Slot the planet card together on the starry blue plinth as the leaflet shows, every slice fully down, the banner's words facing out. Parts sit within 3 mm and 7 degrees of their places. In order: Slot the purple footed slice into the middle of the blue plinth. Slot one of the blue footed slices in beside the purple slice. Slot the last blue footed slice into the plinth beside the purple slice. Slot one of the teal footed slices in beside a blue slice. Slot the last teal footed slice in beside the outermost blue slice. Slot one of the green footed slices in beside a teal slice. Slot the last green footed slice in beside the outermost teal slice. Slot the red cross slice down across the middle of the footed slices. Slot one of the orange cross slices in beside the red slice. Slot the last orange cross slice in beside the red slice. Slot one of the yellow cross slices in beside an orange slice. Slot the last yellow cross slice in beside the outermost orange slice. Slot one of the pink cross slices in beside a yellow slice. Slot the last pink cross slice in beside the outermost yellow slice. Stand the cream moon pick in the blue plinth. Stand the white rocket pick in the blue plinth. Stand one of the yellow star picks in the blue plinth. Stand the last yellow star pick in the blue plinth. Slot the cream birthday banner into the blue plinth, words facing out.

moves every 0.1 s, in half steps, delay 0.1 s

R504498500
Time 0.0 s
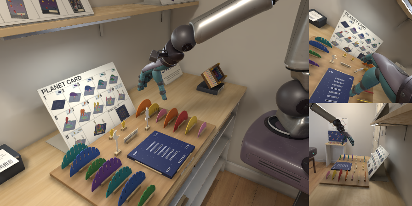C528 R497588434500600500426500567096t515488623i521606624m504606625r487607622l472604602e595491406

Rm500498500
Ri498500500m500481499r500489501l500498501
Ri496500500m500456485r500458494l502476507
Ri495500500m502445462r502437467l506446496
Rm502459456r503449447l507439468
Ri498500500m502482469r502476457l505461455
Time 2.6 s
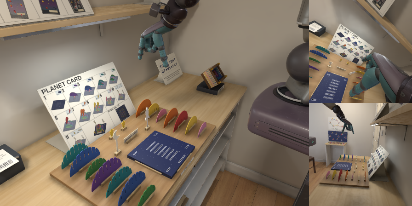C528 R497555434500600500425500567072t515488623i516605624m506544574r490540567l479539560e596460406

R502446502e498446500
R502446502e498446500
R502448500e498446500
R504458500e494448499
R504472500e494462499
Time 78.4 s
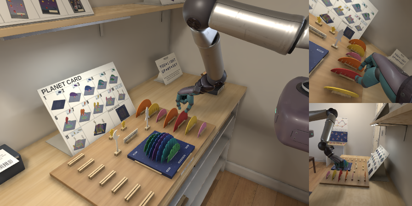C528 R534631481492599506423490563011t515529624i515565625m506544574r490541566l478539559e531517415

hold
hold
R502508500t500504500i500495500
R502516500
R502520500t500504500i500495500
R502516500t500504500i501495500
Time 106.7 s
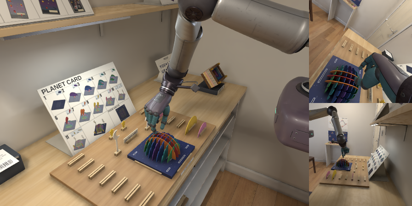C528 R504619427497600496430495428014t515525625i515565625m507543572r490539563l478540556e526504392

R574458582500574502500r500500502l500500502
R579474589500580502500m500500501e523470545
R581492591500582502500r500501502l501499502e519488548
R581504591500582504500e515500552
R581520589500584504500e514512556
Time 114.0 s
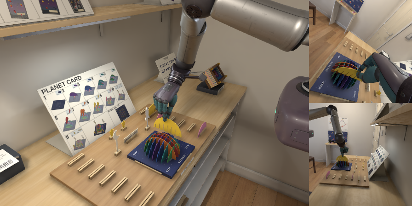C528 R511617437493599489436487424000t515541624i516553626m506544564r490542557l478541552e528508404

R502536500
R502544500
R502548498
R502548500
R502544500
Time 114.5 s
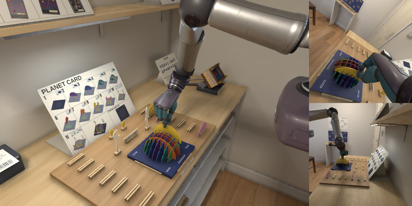C528 R511625437493599489436487424000t515541624i516553626m506544564r490542557l478541552e527513406

R502538500
R502522500
hold
hold
hold
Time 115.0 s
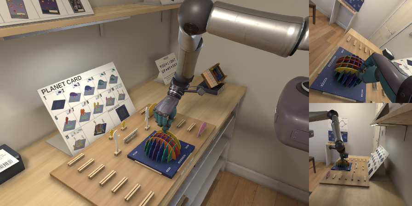C528 R511631437493599489436487424000t515541624i516553626m506544564r490542557l478541552e527519408

R504496498
R504492498
R504492498
R504494498
hold
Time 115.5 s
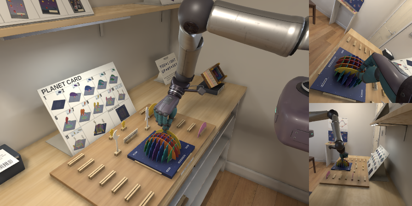C528 R511630437493599489436487424000t515541624i516553626m506544564r490542557l478541552e527518408

hold
R500498502
R498498504
hold
R498500502
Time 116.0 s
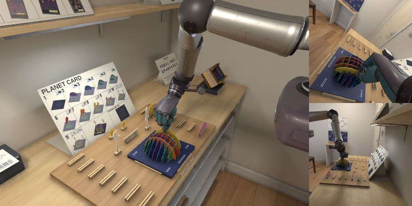C528 R511630437493599489436487424000t515541624i516553626m506544564r490542557l478541552e527518408

hold
hold
R504498498
R506498499
hold
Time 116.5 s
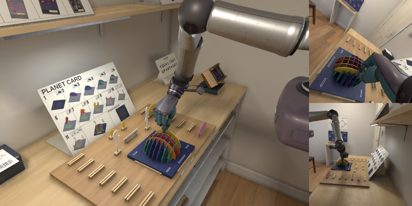C528 R511630437493599489436487424000t515541624i516553626m506544564r490542557l478541552e527518408

Rt502507498i502490497r500501500
hold
hold
hold
hold
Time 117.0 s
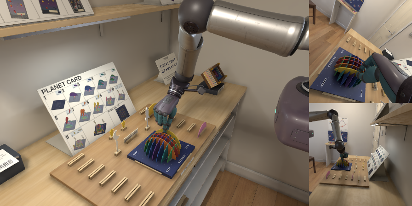C528 R511630437493599489436487424000t516540625i517552626m506544564r490542557l478541552e527518408

R502500498
R502502498
R502504498
R504506500
hold
hold
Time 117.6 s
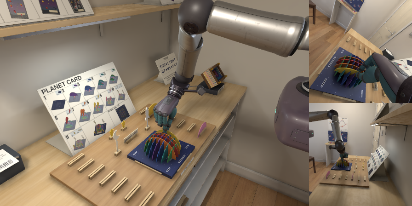C528 R511631437493599489436487424000t515540625i517552626m506544564r490542557l478541552e527518408

hold
R502500500t501506499i501494498
Rt500502499i500498499
Rt500499500i500501500
R502496500t500497500i500503500
R504488502t500495500i500505500
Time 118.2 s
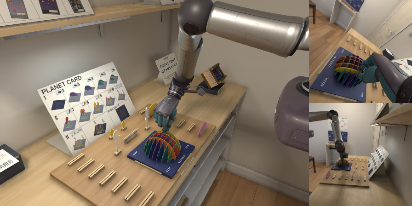C528 R511631437493599489436487424000t515539625i517554626m506544564r490542557l478541552e527519408

R504476502t500487499i498514499m500499504r500498503l500500502
R504464502t500491499i498510499m500497505r500498504l500500503
R502454502500502502500m500499506r501497504l500499504e501472488
R501446512500508502500t500499500i499500500m500500505r500500505
R497438530500520500500r500500504l501498504
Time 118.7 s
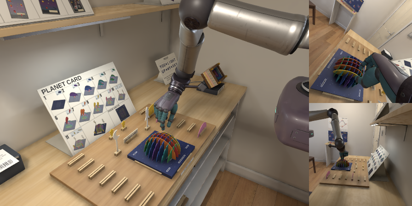C528 R511625437493599489436487424010t515529624i515566625m506542570r490539562l478541555e527515407

R492438559500540498500m500501503r500501503
R485442589500560498500r500500502l501499503
R482456609500574498500m500501502
R479470618502580500500
R479488620502582498500m500500501
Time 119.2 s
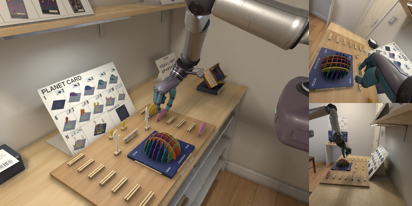C528 R508613455490599493410488457011t515528624i515565625m506544574r490540566l479539559e532506411

R479502620502584498500
R479518620502584498500
R477528620502584500500e500532520
R477542620502584500500e496544518
R477552620502584498500e494554517
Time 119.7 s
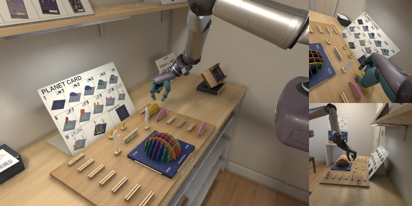C528 R504616479489599499401489510011t515528624i515565625m506543574r490540566l479539560e533508415

R478562614502580498500e494562517
R481566603502574498500
R486562577504556498500
R491554551504538500500
R495540526504520500500
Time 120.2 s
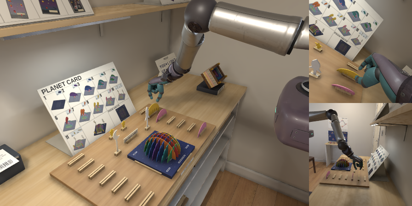C528 R500630502491600505421490560011t515529624i515565625m506543574r490540566l479539560e533522420

R499530510
R500518502
hold
hold
hold
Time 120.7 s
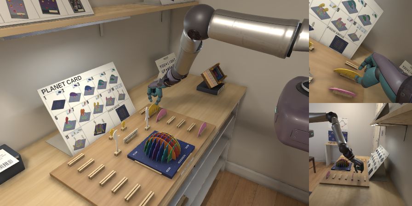C528 R499634503491599506423489563011t515529624i515565625m506543574r490540566l479539560e533525421

hold
hold
hold
R502498496
hold
R500498498
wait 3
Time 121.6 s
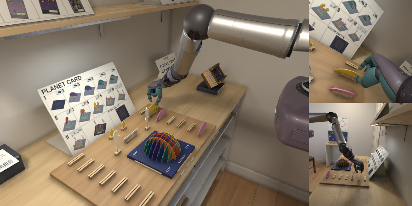C528 R499634503492599506423489563011t515529624i515565625m506543574r490540566l479539560e533525421

R502508500t500504500i501495500
R502516500500502500500
R502520500t500504500i501495500
R500514500t499504500i500495500
Ri500495500
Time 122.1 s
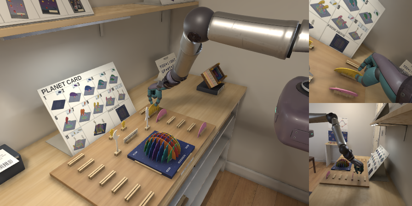C528 R499637503492599506424490564003t515533624i516559626m506543574r490540566l479539560e533528422

Rt500504500i500495500
Rt500504500i500495500
Rt500504500i500495500
Rt500504500
Rt500504500
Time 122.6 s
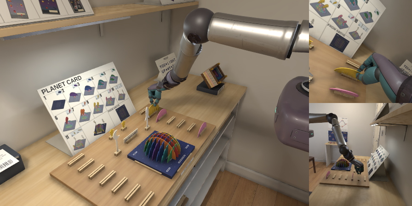C528 R499637503492599506424490564000t515538624i516553626m506543574r490540566l479539560e533528422

R502496498t501503499i501495499
R502494498t501507497i501492497m500500497r500500497l500500498
R502488500
R502480500t501508497i502492497m500500497r500500497l501500497
R502470500m500500497r500500497
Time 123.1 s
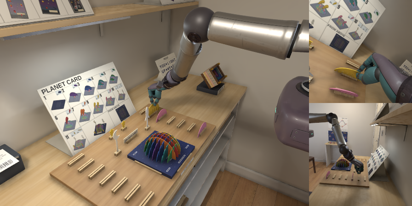C528 R499636503492599506424490564000t515539624i517551625m506544572r490540564l479539558e533527422

R502460498m500500497r500500497l501501498
R501442494500496500500t500507498m500500497r500500497l500500498e498458486
R501422486500492500500e498442482
R503394468500482500500m500500497r500501498l500500498e499418470
R506374444498470500500e504398460
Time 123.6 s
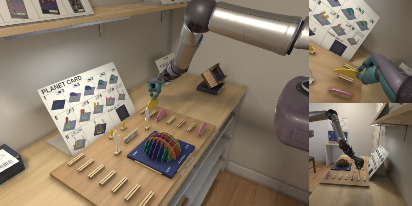C528 R499625502491599506422489561000t515539624i518551625m506544568r490540560l479539555e533520419

R507372412498452500500
R508384384498438500500t501508498i500493498m500501498r500501498l500501499
R508410364498426500500
R509434354500420500500
R510460350498416500500
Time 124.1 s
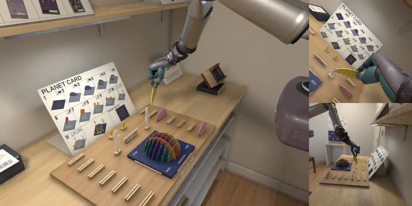C528 R499601481490599503404489527000t515539624i517551626m506545564r490541558l479541553e534498410

R508478348498414500500
R508496348498414500500
R508510348498414500500e488496461
R508528348498416500500
R508542350498416500500
